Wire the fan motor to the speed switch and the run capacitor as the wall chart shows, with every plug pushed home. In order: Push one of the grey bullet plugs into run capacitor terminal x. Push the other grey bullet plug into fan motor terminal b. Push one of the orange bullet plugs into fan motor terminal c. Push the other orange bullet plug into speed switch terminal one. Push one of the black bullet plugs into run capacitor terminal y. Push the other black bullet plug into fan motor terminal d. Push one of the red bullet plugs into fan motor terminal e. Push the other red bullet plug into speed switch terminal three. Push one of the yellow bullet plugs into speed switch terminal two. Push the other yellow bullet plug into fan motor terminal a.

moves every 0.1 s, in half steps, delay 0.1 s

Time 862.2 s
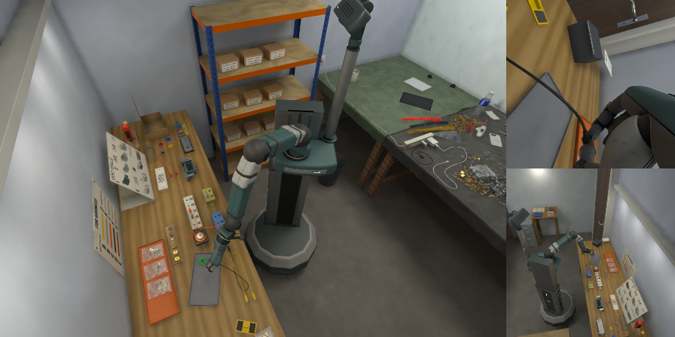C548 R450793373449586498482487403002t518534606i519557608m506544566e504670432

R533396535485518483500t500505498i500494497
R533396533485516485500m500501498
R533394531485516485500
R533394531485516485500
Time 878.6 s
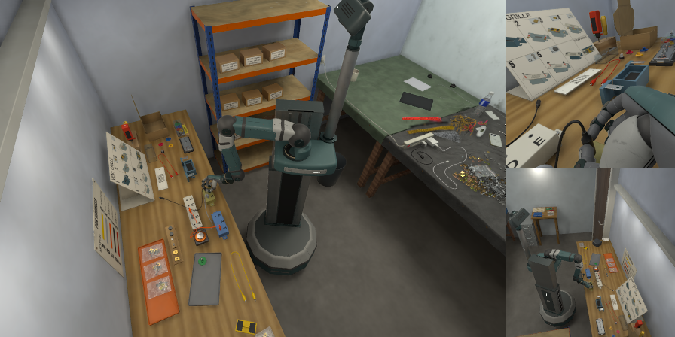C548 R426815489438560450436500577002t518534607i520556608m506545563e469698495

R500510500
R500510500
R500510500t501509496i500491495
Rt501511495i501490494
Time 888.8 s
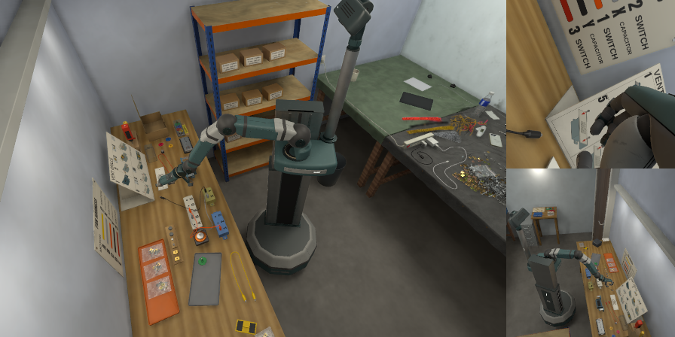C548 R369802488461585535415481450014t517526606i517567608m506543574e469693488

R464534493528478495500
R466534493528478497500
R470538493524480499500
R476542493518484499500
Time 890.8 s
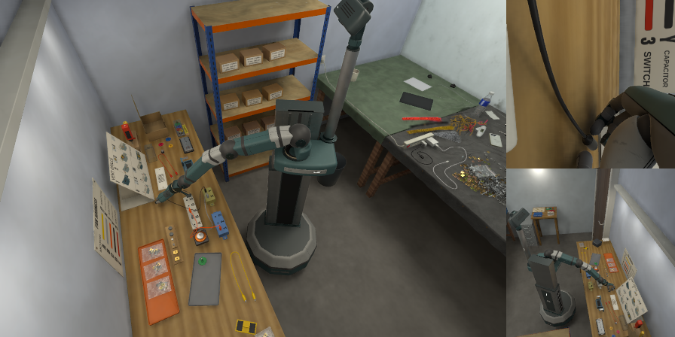C548 R361827485454575547428500431014t517526606i517567607m506543574e470727485

hold
Rt500505500i500495500
hold
Rt501504500
Rt501502500i501495500
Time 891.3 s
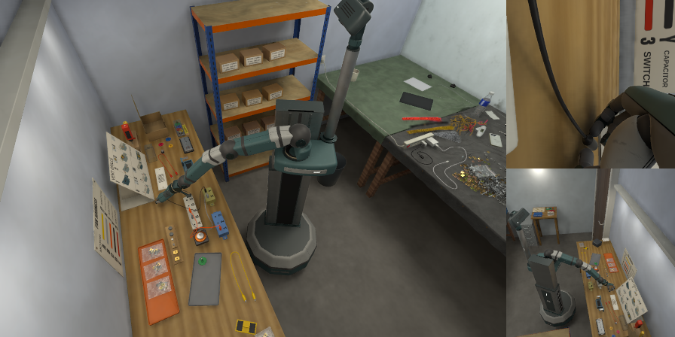C548 R361827484454575547428500431008t517531606i518563608m506543574e470728485

hold
Rt500498500i500495500
Rt500497500i500495500
Rt500497500
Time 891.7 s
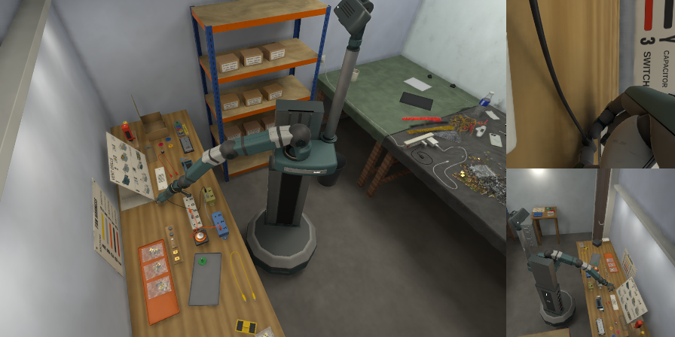C548 R361827484454575547428500431006t517530606i518559608m506543574e470727485

Ri501495500
Ri501495500
hold
Ri499500500
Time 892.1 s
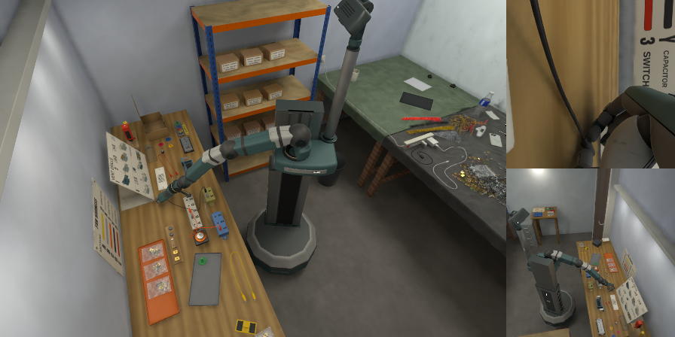C548 R361827484454575547428500431006t517528606i519554608m506543574e470727485

Rt500503499i500499499m500500499
Rt500504499i500498499m500500497
hold
Ri500497499m500500497
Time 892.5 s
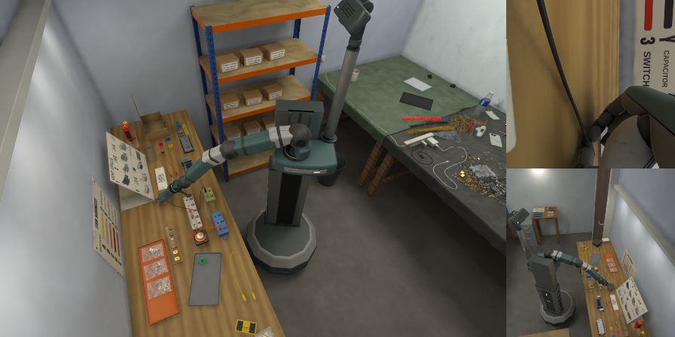C548 R361827484454575547428500431003t518531606i519555607m506544572e470727485

Rt500502499m500500497
Ri501496498m500500497
Rm500500497
R500500500t500503499i501495498m500500497
R500494500m500500497
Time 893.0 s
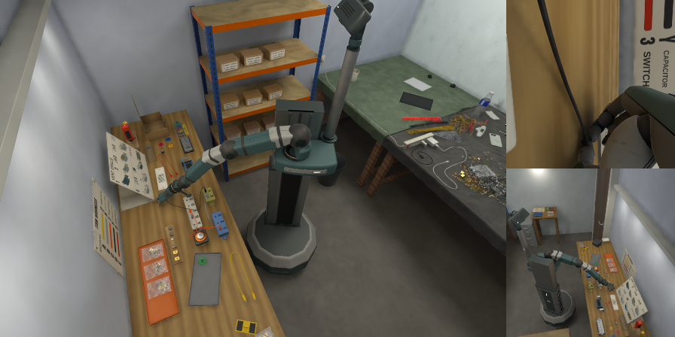C548 R361827484454575547428500431003t518531606i519555608m506544568e470727485

R500486500i501494497m500500497
R500478502t500501499i501495497
R500472502t500499499i501496498m500501499
R502470500t499499499m500501501
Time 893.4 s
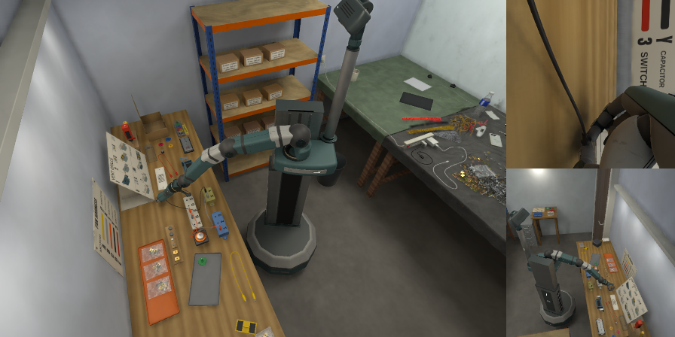C548 R361824484454575547428500431002t518532607i519555608m507544564e469722485

R500474500m500500502
R500486500i500497498
hold
hold
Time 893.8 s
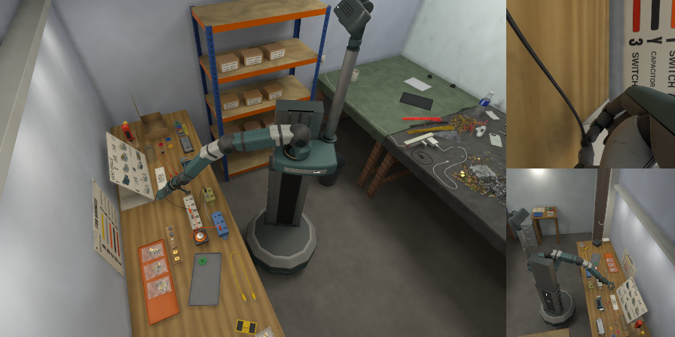C548 R361820484455576547428500431004t517530606i519554608m507544566e469718485

R500508500498502498500
R500518500496504496500
R500524502494506494500
R502524502494506494500
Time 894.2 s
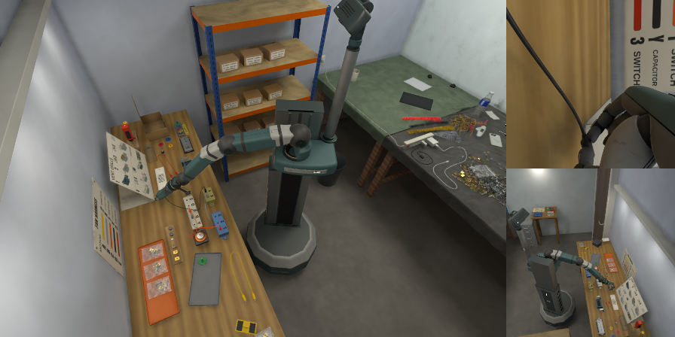C548 R361822484457577546427500432004t517530606i519554608m507544566e469722485

R502522500494506496500
R502522500494504496500
hold
R500504500
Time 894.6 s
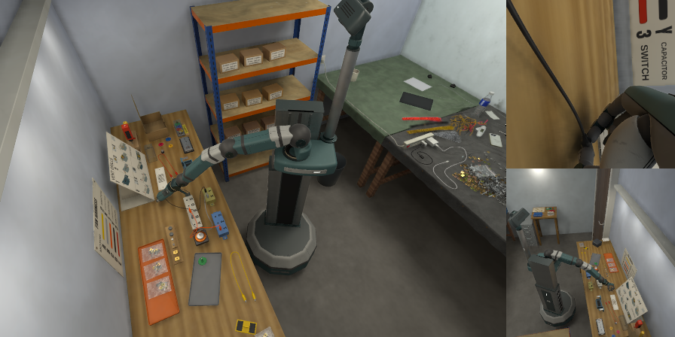C548 R362827485462581545424500435004t517530606i519554608m507544566e470727485

R500500500500500500500
hold
hold
R500502500506494506500m500500502
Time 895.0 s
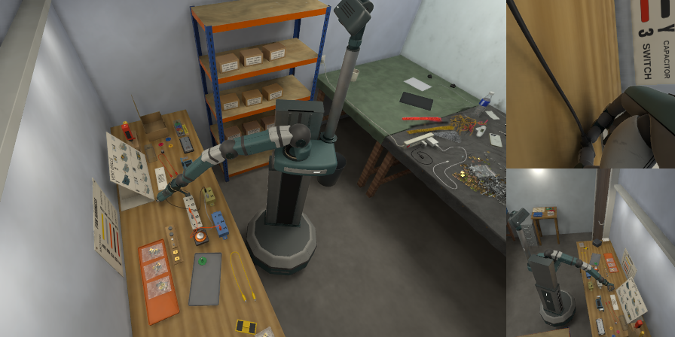C548 R362827485462581545424500435004t517530606i519554608m507544566e470727485

R500502500514488513500
hold
R500502500504496504500
hold
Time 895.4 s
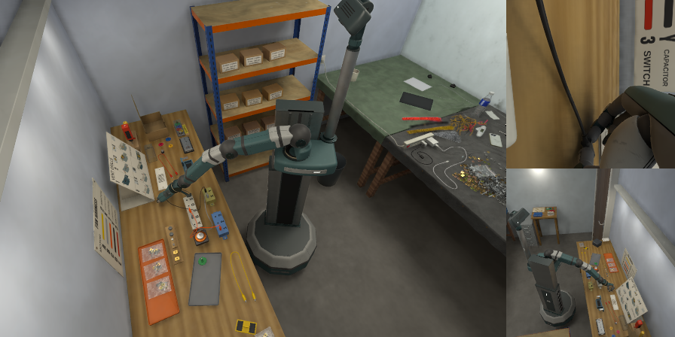C548 R361827485455576547428500431004t517530606i519554608m507544568e470727485

hold
Ri501498499
Ri500499500
Rt500499500i500501500
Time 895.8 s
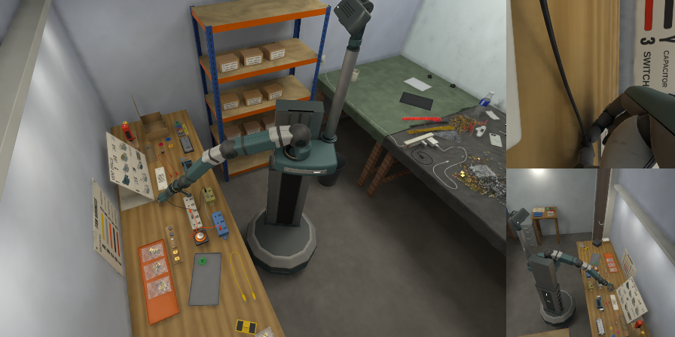C548 R361827485454575547428500431004t517530606i519554608m507544568e470727485

Rt500496501i499503500
Rt500496501i500504500
R500500500t500497500
Ri500502500
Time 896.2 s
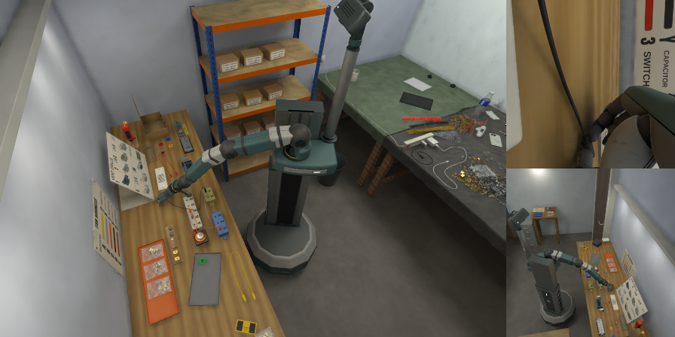C548 R361827485454575547428500431008t517527607i519557607m507544568e470727485

hold
Rt500503500i499501501
Rt500505499i499501501
Rt500504500
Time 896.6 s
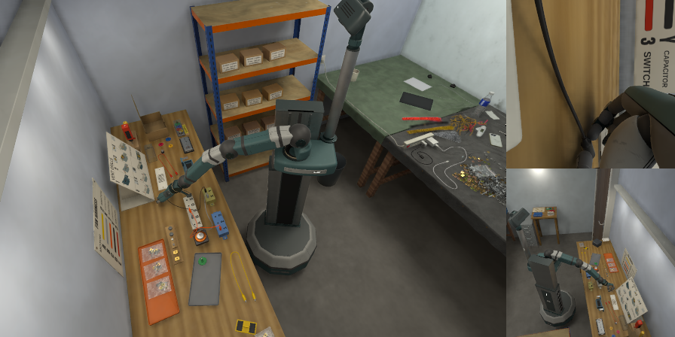C548 R361827485454575547428500431008t517528606i518558608m507544568e470727485

hold
hold
hold
hold
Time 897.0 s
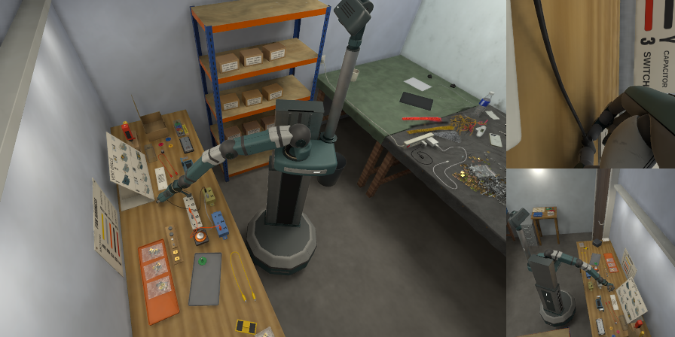C548 R361827485454575547428500431005t517531606i518558608m507544568e470727485

hold
R506500500
R508502502
R506502502
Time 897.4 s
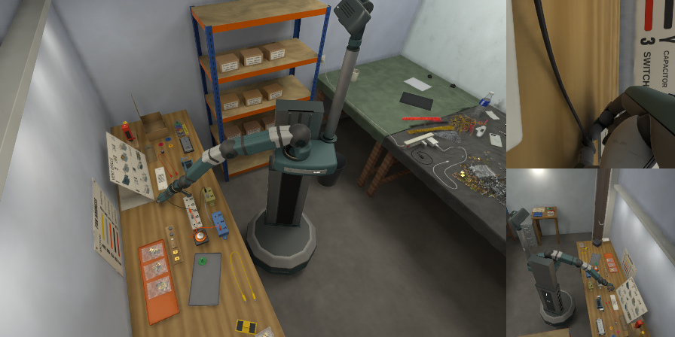C548 R362827485454575547428500431005t517531606i518559608m507544568e470726485

R502504502
hold
R502504500
Ri500499500
